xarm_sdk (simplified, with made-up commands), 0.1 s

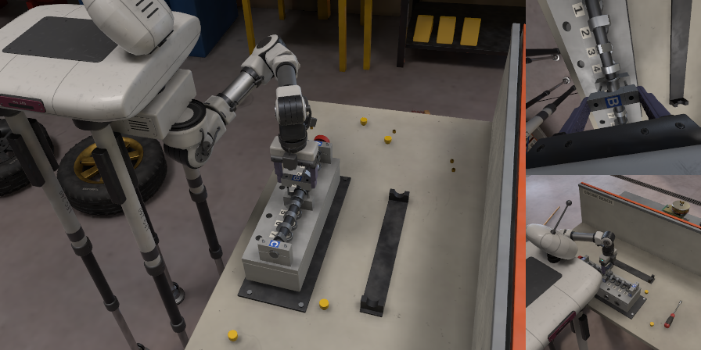R 541 -2 1035, 0 0 -100, 100 0 0, 80. Base. Camera 901 -946 1997, -32 66 -68, 93 34 -11
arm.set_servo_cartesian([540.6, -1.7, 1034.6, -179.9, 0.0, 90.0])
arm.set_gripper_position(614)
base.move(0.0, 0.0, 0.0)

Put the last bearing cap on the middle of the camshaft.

arm.set_servo_cartesian([540.8, -0.7, 1031.6, -180.0, 0.1, 89.9])
arm.set_gripper_position(528)
base.move(-0.1, 0.1, 0.0)
